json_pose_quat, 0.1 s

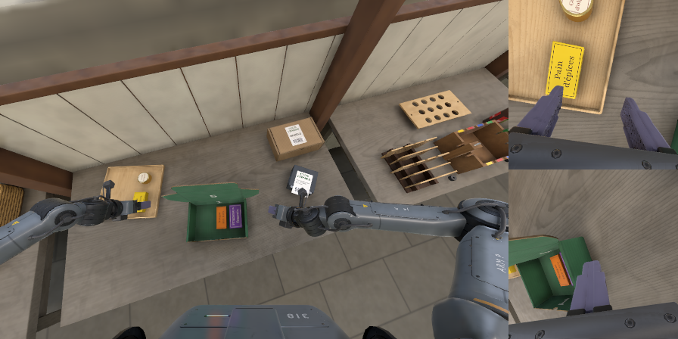R 312 -72 140, 27 49 -83, -11 -84 -54, 0. L 337 498 110, 26 1 -97, 5 -100 1, 77. Base. Head 0 69. Camera 216 0 840, 36 0 -93, 0 -100 0
{"right": {"position": [0.312, -0.072, 0.140], "rotation": [0.270, -0.951, 0.092, -0.116], "gripper": 0.000}, "left": {"position": [0.337, 0.498, 0.110], "rotation": [0.000, -0.991, -0.027, -0.132], "gripper": 0.077}, "base": [0.000, 0.000, 0.000], "head": [-0.001, 1.200]}

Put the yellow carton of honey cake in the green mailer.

{"left": {"position": [0.356, 0.537, 0.085], "rotation": [0.005, -0.991, -0.023, -0.132], "gripper": 0.078}}
